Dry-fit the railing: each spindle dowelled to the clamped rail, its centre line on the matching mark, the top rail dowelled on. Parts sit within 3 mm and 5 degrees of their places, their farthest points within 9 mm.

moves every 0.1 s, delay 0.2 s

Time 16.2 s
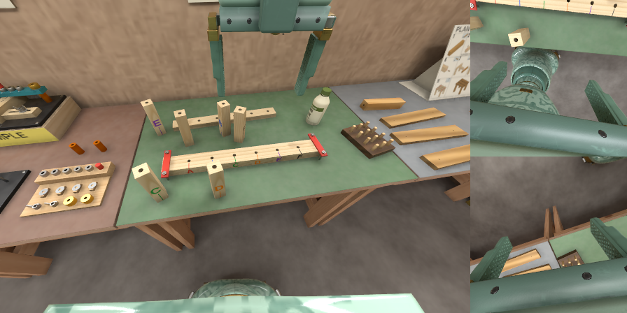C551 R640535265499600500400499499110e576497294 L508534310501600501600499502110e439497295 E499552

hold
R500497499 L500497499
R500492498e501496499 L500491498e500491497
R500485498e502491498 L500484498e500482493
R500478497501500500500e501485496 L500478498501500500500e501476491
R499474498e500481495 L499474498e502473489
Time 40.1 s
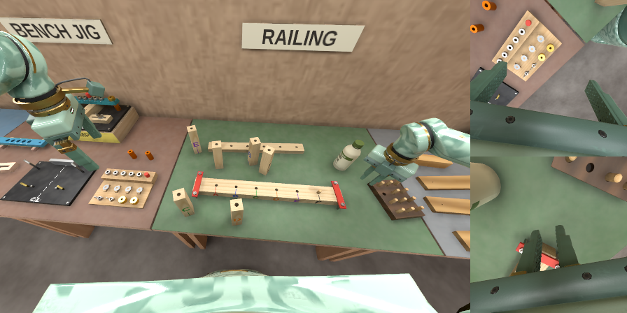C551 R622627324499600500564500423020e632549257 L408580320500600500542500409110e366545264 E499552

R532507505
R519509503
R508506501
hold
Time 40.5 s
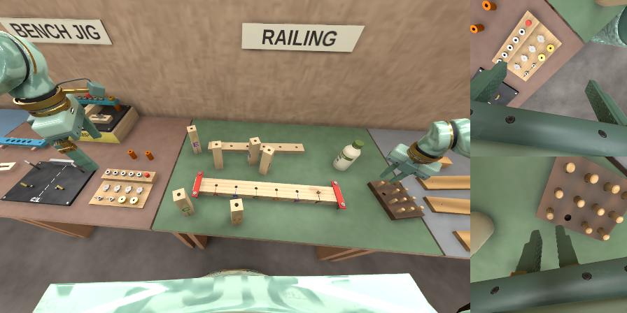C551 R638630326499600500564501423020e630550260 L408581320500600500542500409110e366545264 E499552

hold
hold
hold
R500506501
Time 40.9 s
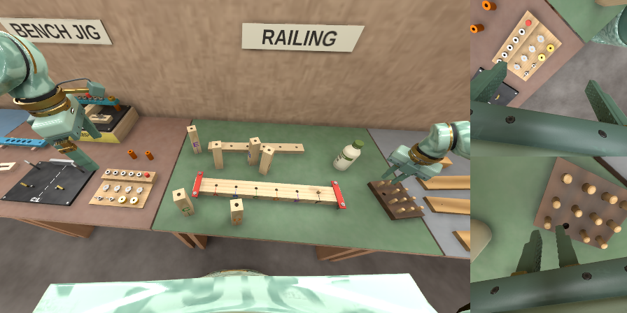C551 R640631327500600500564500423020e630550260 L408581320500600500542500409110e366545264 E499552

R500513501
R500516500
R500515500
R500513500
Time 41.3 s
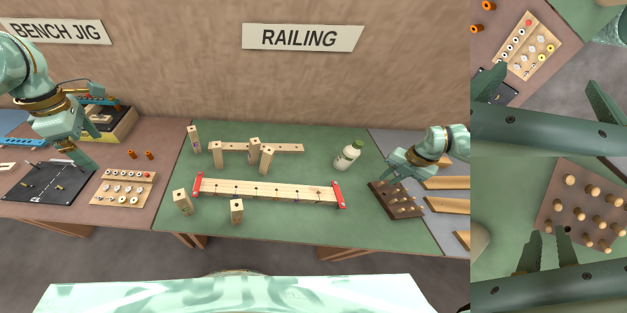C551 R640636327500600500564500423020e629553261 L408581320500600500542500409110e366545264 E499552

R500510500
R500506499
hold
hold
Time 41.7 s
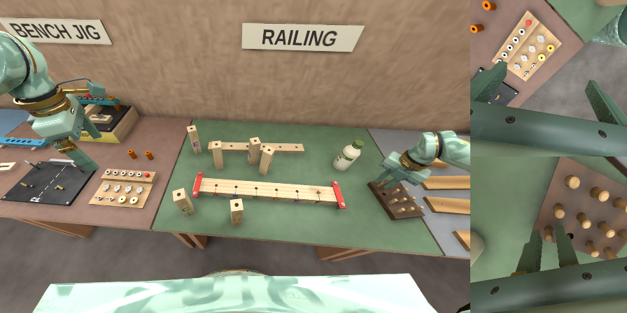C551 R640640327500600500564500423020e628555263 L408581320500600500542500409110e366545264 E499552

R500499500500500500479
hold
hold
hold
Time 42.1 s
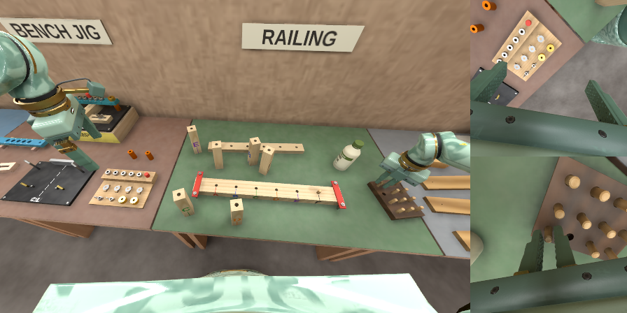C551 R640641327500600500564500423010e628555263 L408581320500600500542500409110e366545264 E499552

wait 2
R500494500
R500488499
R498478499
R493471499
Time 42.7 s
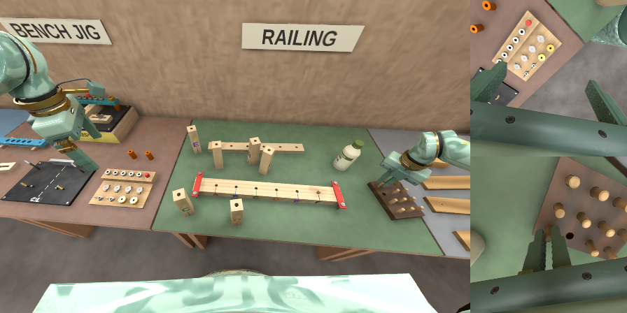C551 R640638327500600500564500423009e629554262 L408581320500600500542500409110e366545263 E499552

R476474498
R459481496
R451487495
R448492495
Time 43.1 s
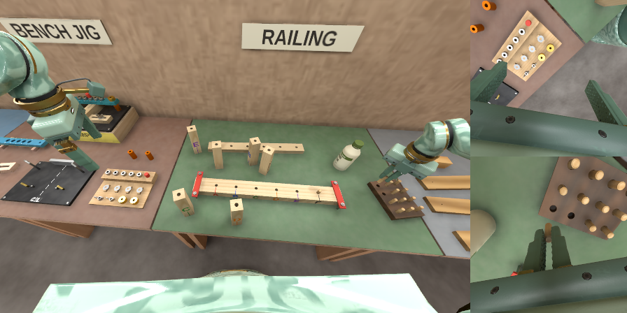C551 R630628326500600501564500423009e631549258 L408581320500600500542500409110e366545264 E499552

R447496495
R446497495
R446497495
R447497495
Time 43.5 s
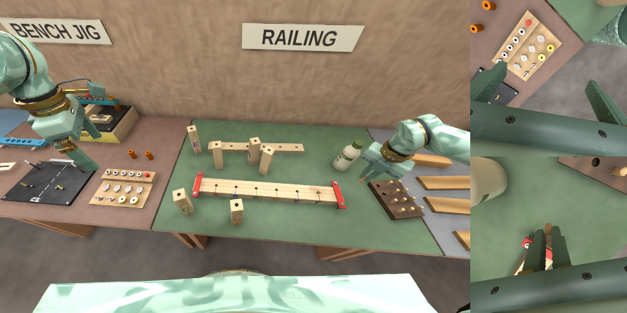C551 R607625324500600500564500423009e631549259 L408581320500600500542500409110e366545264 E499552

R447498495e490505521
R447498495
R448497496500500500500
R447498495
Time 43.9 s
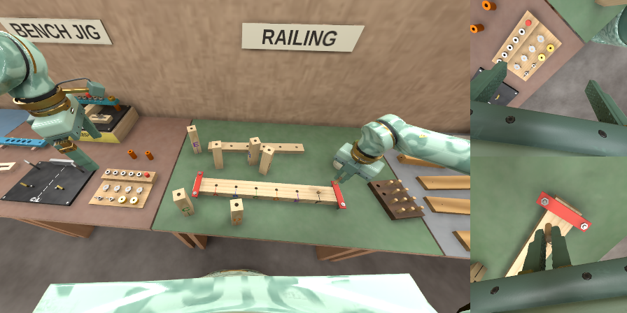C551 R584624322500600500564500423009e627552267 L408580320500600500542500409110e366545264 E499552

R450501495
R455505495
R468508497
R482509499
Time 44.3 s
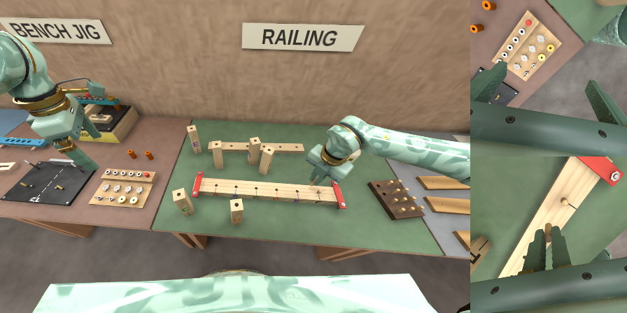C551 R562625321500600500564500423009e619557278 L408580320500600500542500409110e366545264 E499552

R492506499
hold
hold
hold
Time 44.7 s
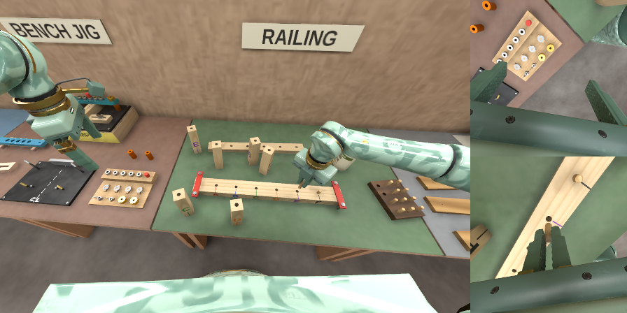C551 R557627320500600500564500423009e616559281 L408580320500600500542500409110e366545264 E499552

R501506500
R501512499
R501514499
R501514500
R500513500
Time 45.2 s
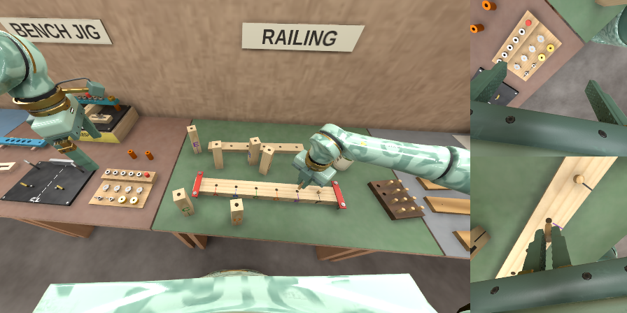C551 R557631320500600500564500423009e615561281 L408580320500600500542500409110e366545264 E499552

R500511499
R500511499
R501512499
R501514499
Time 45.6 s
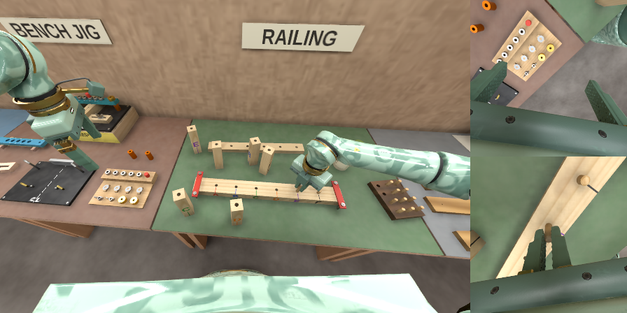C551 R557636320500600500564500423009e615564281 L408580320500600500542500409110e366545264 E499552

R501515499
R501515499
R501514499
hold
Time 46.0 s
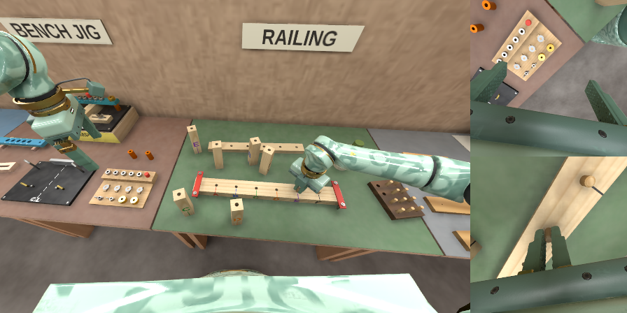C551 R557640321500600500564500423010e614566280 L408580320500600500542500409110e366545264 E499552

R501510498
hold
hold
R501504498
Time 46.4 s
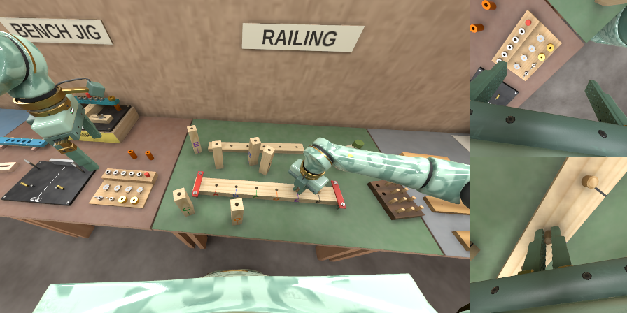C551 R557641321500600501564500423010e614566281 L408581320500600500542500409110e366545264 E499552

R501500499499500500511
hold
R500499499
hold
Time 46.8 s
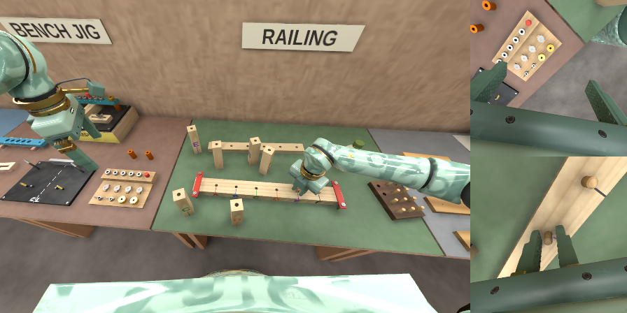C551 R557641320500600500564500423021e614566280 L408580320500600500542500409110e366544263 E499552

R500498499
R500492500
R501483500
R507473499
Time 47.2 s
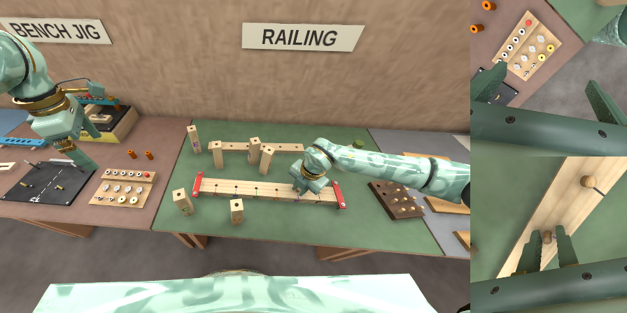C551 R557640320500600500564500423020e614565280 L408580320500600500542500409110e366544263 E499552

R515468498
R530475496
R544486494
R551495494
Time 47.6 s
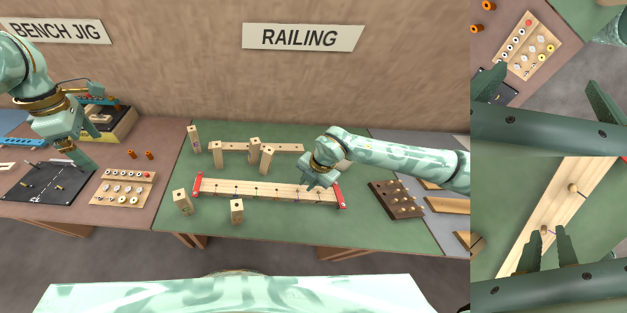C551 R565628319500600500564500423020e620558276 L408580320500600500542500409110e366545263 E499552

R552498494
R552499494
R552500493
R552501493
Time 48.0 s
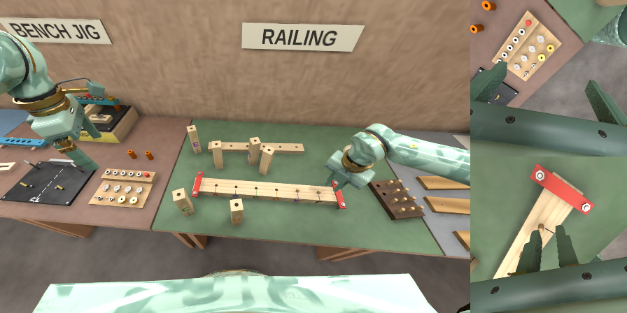C551 R587627316500600500564500423020e629552262 L408580320500600500542500409110e366545264 E499552

R552500494
R552500494
R552501493
R552501493
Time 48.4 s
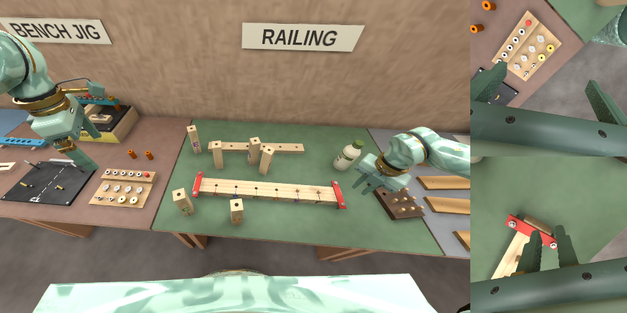C551 R610627313500600500564500423020e634547251 L408580320500600500542500409110e366545264 E499552

R551501493
R548503494
R544505495
R531508496
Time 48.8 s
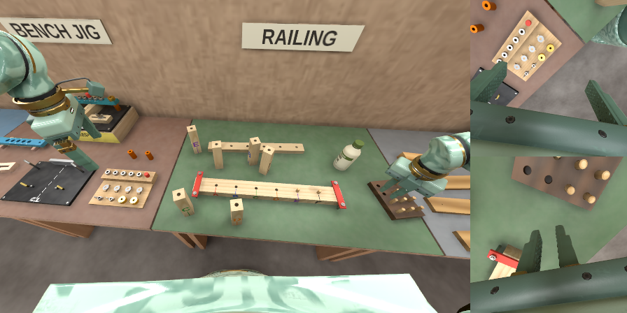C551 R632628311500600500564500423020e635544245 L408580320500600500542500409110e366545264 E499552

R518508498
R508505499
hold
hold
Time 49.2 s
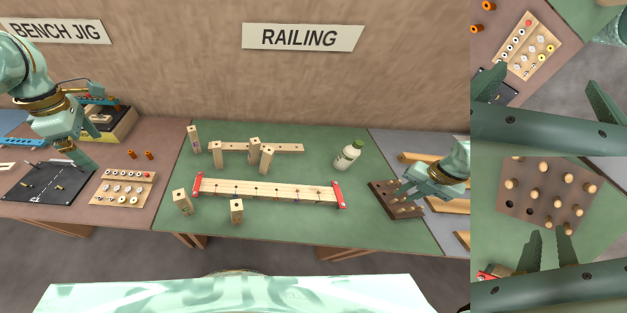C551 R642631309500600500564500423020e635544245 L408580320500600500542500409110e366545264 E499552

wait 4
R499500499
hold
hold
R500500500
hold
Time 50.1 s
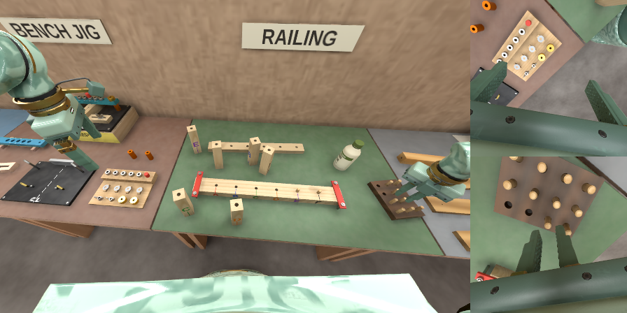C551 R641631309500600500564500423020e635544245 L408580320500600500542500409110e366545264 E499552

R500503500
R500510500
R500515501
R500515501
R500514500
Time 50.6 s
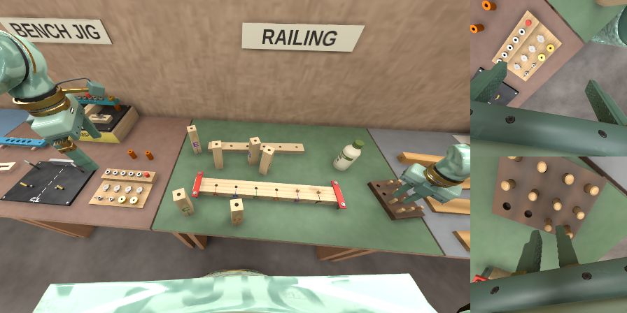C551 R641635310500600500564500423020e634546247 L408580320500600500542500409110e366545264 E499552

R500512499
R500508500
hold
hold
